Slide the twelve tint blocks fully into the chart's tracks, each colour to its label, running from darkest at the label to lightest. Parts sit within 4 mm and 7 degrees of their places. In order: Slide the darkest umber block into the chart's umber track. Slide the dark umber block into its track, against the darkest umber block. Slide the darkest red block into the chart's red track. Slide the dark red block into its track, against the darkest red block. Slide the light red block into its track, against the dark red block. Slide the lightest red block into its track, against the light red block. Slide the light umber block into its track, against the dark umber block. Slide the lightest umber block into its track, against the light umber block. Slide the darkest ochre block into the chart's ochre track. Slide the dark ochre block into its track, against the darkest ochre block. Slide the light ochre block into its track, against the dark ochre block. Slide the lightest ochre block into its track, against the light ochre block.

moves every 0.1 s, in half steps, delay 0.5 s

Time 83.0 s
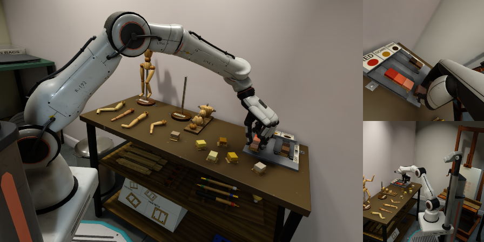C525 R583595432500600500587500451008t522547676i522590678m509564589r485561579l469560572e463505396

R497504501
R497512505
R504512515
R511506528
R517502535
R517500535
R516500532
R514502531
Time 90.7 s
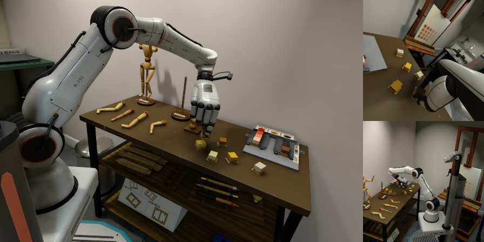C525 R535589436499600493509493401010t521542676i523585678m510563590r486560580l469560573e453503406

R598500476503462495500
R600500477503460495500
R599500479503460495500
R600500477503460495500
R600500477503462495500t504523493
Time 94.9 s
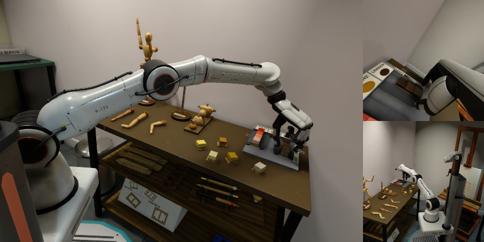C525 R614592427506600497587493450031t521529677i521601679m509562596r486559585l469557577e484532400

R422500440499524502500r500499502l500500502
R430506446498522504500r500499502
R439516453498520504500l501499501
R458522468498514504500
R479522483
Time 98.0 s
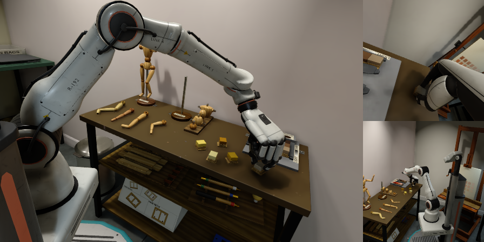C525 R578598400504600495564493423009t521544676i522588678m509562604r486557592l470556583e461500388

R583500553501468498500m500500496r499501496l500501497
R573512546502472496500m500500496r499501496l500501497
R560526536502478496500m500500496
R537528520502488496500
R514524509502494496500m500501497r500502498l500501499
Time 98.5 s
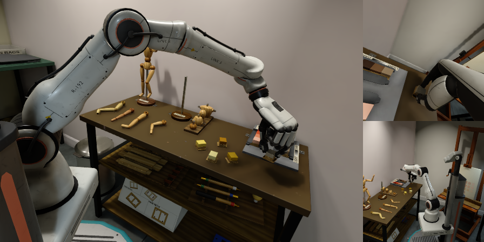C525 R590588407504600495574493433009t521545676i522588678m509562597r487557586l470557577e466505390

R502512501
R500504500
Rr499502499
R498500499
hold
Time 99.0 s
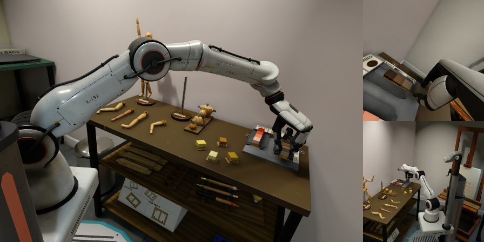C525 R608593418504600495587494451009t521545676i522588678m509563590r486558581l469559573e478519395

hold
hold
R500504500
R501510503
R506512514500498500500
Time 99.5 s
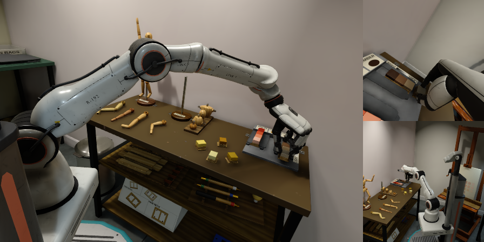C525 R609595419506600496587493452009t521545676i522588678m509564589r485561579l469560572e478519394

R512506526
R514502531
R516502532
R516502532
R513502528
R509502522
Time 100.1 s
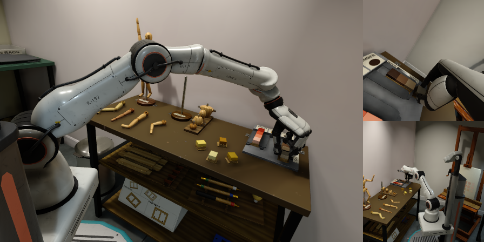C525 R609596420506600496587493452009t521545676i522588678m509564589r485561579l469560572e479521395

R505502513
hold
R499500502
hold
hold
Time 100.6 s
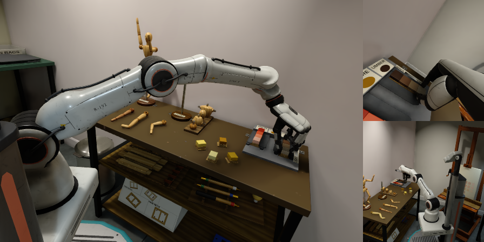C525 R614597428506600496588493452009t521545676i522588678m509564589r485561579l469560572e484532400

Rt502516495i502484495
Rt501505499i501494499
R500498500t500499500i500501500
Rt500499500i500501500
R498498499t500499500i500502500
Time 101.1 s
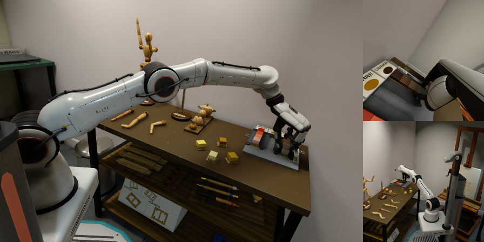C525 R615597430506600496588493452009t521545676i522588678m509564589r485561579l469560572e485535401

R498496499t501498500i500502500
R498484499t501494500i500506500m500499503r500499502l500499502
R493470501t501488500i500511500l500500504
R471460504500494500500m500500508r500497509l500498505
R448456506502490501500m500500509r500498506l501497508
R429464508502488501500m500500509r500499504
R421484511501486503500m499500508r500500503l501500503
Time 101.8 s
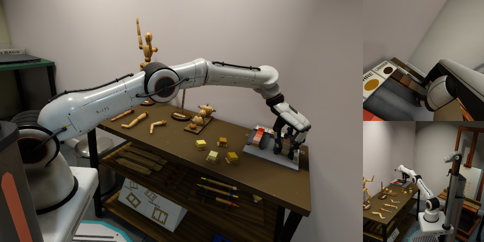C525 R615596430506600496588493452013t520542676i522591678m509564589r485561579l469560572e485535401

R414498512500486504500m500500503r500500503l501500502
R405498512500484504500m500500503l501500502
R397498515502482505500m500500502r500500503
R396498514502482505500r500500503l501499502
R396500514502482505500m500500502r500500503
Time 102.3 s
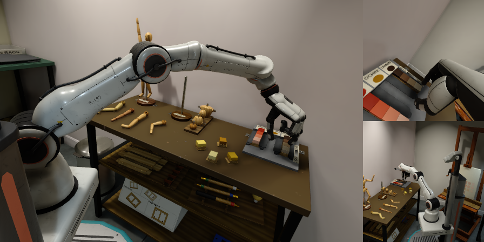C525 R606588431506600498590493458030t521531676i522602678m509563599r486558587l469556581e476519398

R397500515500482504500
R400504514499484506500r500500501
R409512514501484507500
R426520511501486507500
R457522506
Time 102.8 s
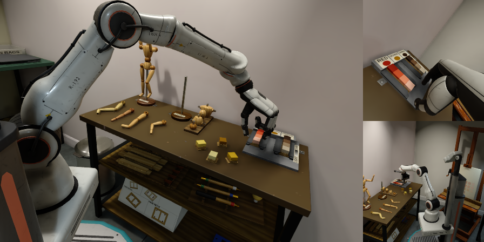C525 R580587436504600499596496473030t521530676i522602678m509562604r486558592l470556584e456499392

R484520501
R496512500
hold
R500500500500498500500
hold
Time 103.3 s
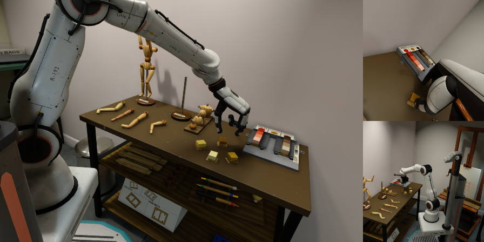C525 R555590440501600500599499488030t521530676i522602678m509562606r486557593l470555585e440489386

R498498499500500500500
hold
R498498499
hold
R498502499t500504500i499495500
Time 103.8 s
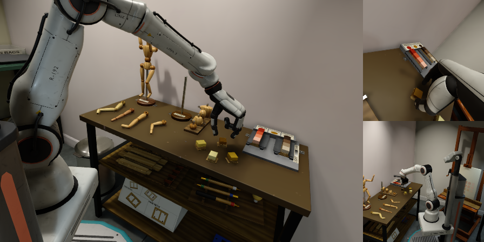C525 R553593441500600500599500489030t521530676i522602678m509562606r486557593l470555585e440489386

R499508497t500505500
R499516497i500494500
R499522497500498500500t500504500i500494500
R498522499t500504500i500494500
R498516499i500494500
R498508499t500504500i500494500
